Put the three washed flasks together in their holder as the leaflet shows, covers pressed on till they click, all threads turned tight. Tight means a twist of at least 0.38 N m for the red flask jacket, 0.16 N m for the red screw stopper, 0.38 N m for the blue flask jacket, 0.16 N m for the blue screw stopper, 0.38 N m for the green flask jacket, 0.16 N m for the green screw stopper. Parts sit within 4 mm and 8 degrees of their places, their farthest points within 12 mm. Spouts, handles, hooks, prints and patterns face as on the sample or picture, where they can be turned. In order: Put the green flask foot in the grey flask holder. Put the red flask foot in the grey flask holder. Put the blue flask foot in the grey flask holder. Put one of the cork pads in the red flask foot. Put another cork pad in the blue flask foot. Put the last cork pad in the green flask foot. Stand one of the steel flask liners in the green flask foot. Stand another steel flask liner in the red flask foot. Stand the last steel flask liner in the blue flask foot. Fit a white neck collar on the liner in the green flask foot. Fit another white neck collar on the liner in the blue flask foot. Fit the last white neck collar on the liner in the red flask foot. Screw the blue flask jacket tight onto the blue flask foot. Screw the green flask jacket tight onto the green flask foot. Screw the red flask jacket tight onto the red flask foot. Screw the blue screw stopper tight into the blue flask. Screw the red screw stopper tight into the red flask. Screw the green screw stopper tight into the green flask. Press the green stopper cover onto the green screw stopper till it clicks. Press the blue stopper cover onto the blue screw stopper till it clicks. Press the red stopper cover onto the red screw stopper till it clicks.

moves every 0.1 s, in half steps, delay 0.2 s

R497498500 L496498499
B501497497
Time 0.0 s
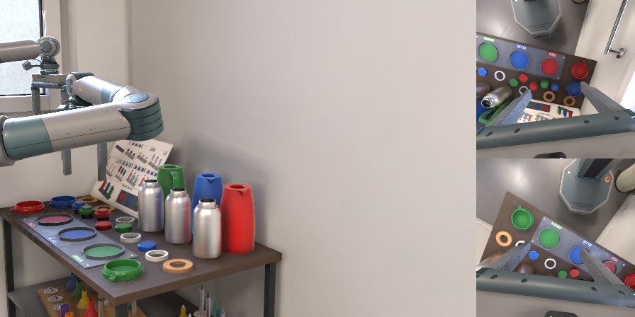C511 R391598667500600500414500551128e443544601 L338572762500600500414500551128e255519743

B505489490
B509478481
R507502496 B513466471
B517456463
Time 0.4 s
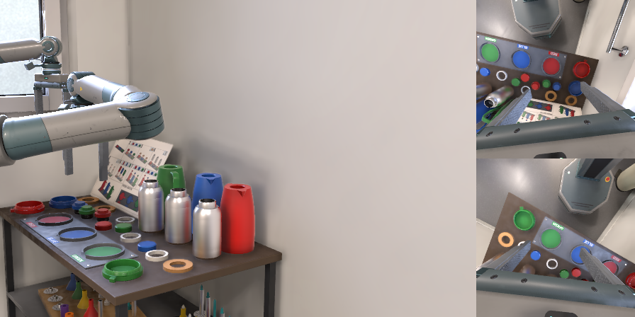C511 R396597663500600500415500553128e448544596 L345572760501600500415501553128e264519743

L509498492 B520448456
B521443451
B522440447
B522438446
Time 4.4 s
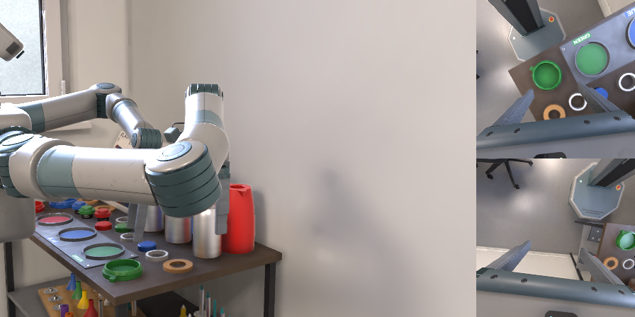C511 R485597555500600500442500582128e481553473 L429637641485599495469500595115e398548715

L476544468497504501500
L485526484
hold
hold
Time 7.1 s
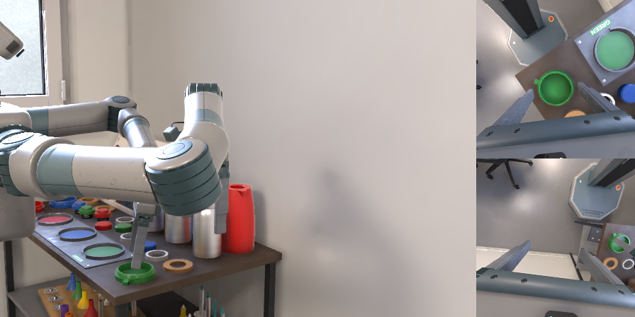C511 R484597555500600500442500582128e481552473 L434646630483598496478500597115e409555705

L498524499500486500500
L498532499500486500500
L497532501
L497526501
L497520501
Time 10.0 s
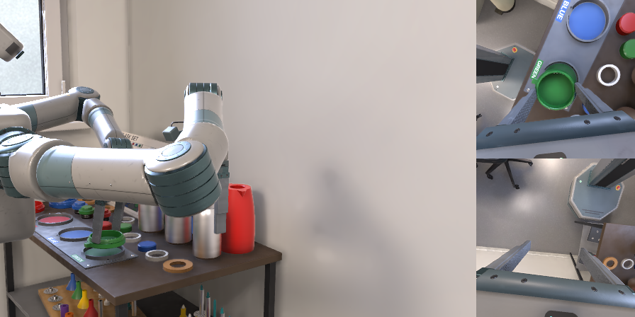C511 R484597555500600500442500582128e481553473 L404643669484599505535501594100e371550733

hold
hold
hold
L498514499
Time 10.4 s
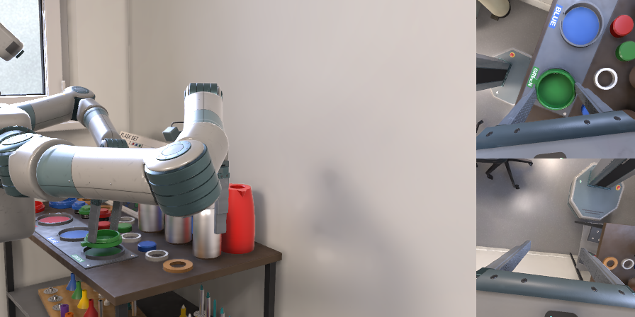C511 R485597555500600500442500582128e481552473 L403644671484599506537501593100e369550734

L496528501
L496534501
L497530501
L498524499
L498522499
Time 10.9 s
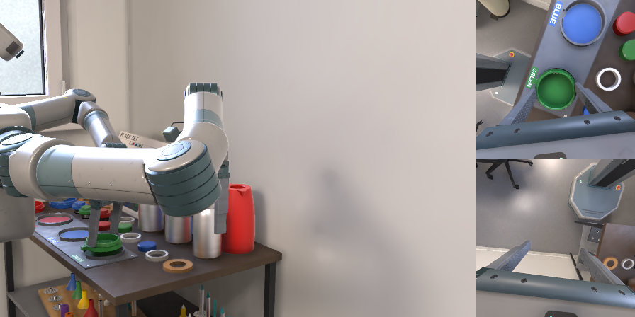C511 R485597555500600500442500582128e481552473 L402649671484598506537501593100e369554734

L498514499
hold
hold
hold
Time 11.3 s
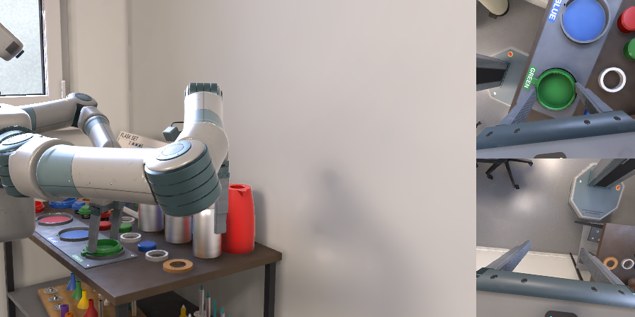C511 R484597555500600500442500582128e481552473 L402652671484598506537500593100e370556734

L498500499500500500515
hold
hold
L497498501
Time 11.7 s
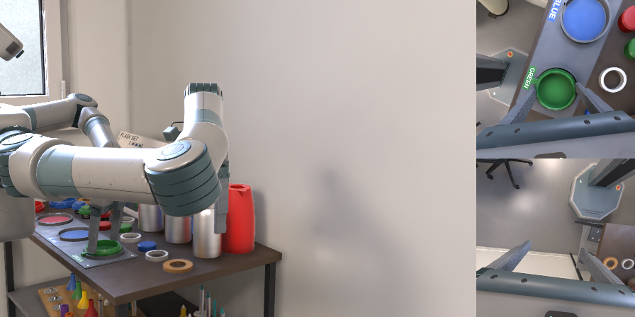C511 R484597555500600500442500582128e481552473 L402652671484598506537500593115e370556734

L497488503
L495472502500498500500
L486456514501490498500
L468448535499480496500
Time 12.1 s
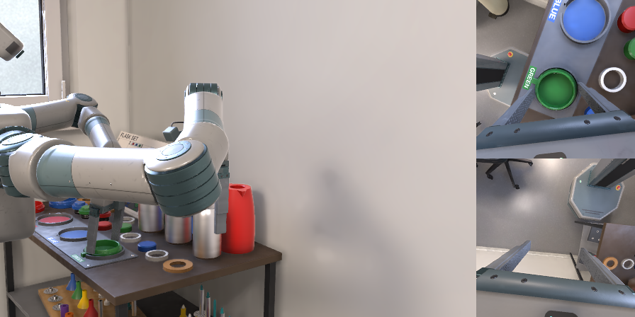C511 R485597555500600500442500582128e481552473 L402651671484598506537500593115e370555734

L448452560498468495500e383468536
L428466580498458495500
L417480593498450493500
L413490598500446494500
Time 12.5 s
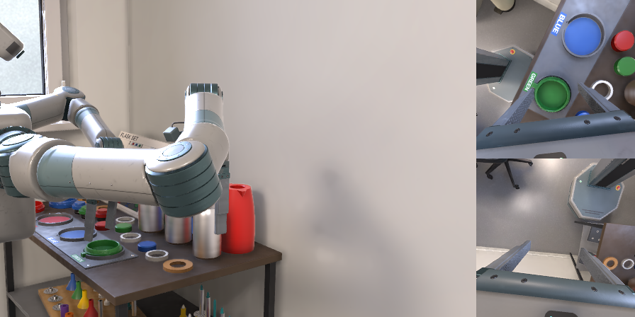C511 R484597554500600500442500582128e481553473 L395643680486599503521500598115e352550739

L412496600501442492500
L412500600501440492500
L412502600503436492500e313526481
L414502601505434493500
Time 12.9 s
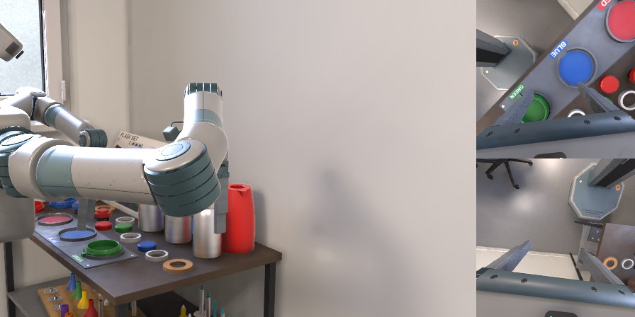C511 R484597555500600500442500582128e481553473 L380642697491600498487501599115e317553742

L414502601505432491500
L412502600505430491500
L412502600507430492500
L414502603508428495500
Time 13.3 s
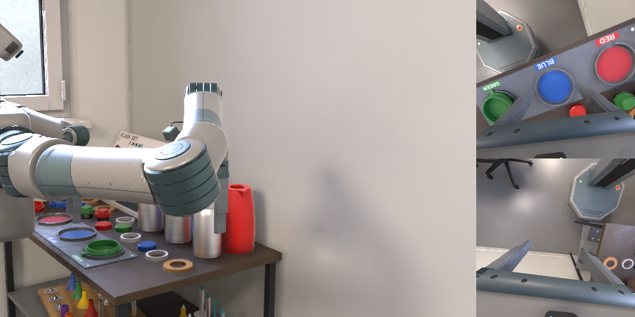C511 R484597555500600500442500582128e481552473 L365642715497600497448501586115e286559735

L414502603508428495500
L412502602510428495500e408538437
L412502602510428495500e421532443
L412502602512428496500e438528449
